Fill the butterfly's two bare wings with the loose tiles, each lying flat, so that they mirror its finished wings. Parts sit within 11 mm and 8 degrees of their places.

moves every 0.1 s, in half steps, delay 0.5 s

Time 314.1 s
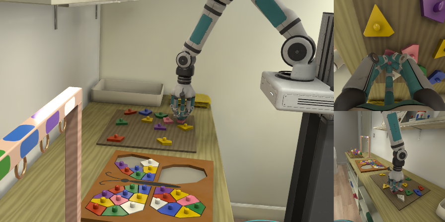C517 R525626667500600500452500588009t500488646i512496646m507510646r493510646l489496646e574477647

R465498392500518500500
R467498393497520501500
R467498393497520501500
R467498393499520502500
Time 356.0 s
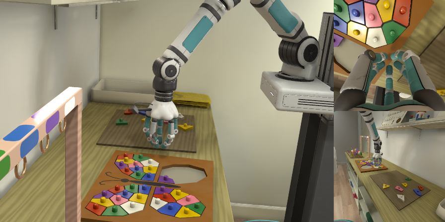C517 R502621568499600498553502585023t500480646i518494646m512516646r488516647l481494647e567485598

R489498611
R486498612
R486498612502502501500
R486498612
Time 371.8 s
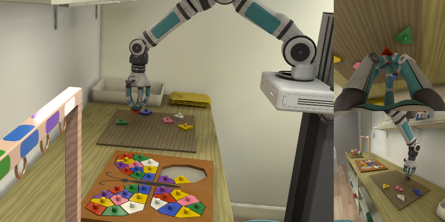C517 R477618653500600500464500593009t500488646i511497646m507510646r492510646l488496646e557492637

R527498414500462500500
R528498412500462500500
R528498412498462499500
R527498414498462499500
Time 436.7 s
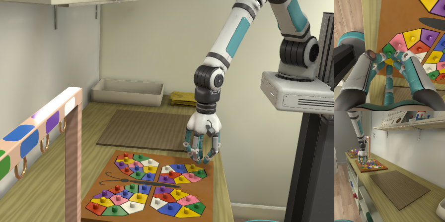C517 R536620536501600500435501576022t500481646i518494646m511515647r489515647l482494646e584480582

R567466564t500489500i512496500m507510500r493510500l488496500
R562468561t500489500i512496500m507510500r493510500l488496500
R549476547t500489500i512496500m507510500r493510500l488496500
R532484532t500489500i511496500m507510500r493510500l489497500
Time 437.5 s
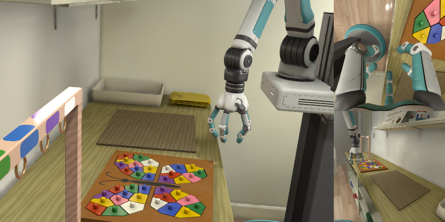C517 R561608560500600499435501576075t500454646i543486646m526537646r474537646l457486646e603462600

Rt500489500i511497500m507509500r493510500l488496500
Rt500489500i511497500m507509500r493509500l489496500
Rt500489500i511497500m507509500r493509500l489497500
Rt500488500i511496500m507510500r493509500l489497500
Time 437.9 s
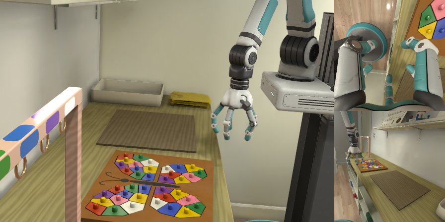C517 R563607561500600500435501576103t500440647i556481646m535548647r465548647l444482646e605461602

Rt500489500i511496500m507510500r493509500l489497500
Rt500491500i511496500m507509500r493509500l489496500
Rt500492500i509497500m505507500r495507500l491497500
hold
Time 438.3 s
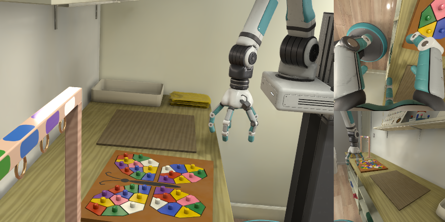C517 R563607561501600500435501576131t500426647i570477647m543559647r457559647l430477647e605461602

Rr499502500
hold
hold
hold
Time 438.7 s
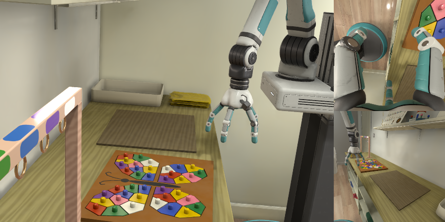C517 R563607561501600500435501576158t500413647i584473647m552571647r448571647l416473647e605461602

hold
hold
hold
hold
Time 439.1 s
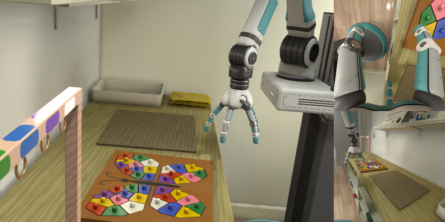C517 R563607561501600500435501576158t500410647i586472647m553573647r447573647l414472647e605461602

hold
hold
hold
hold
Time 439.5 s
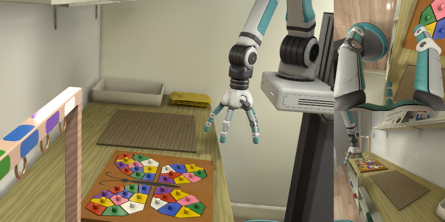C517 R563607561501600500435501576158t500410647i586472647m553573647r447573647l414472647e605461602

done
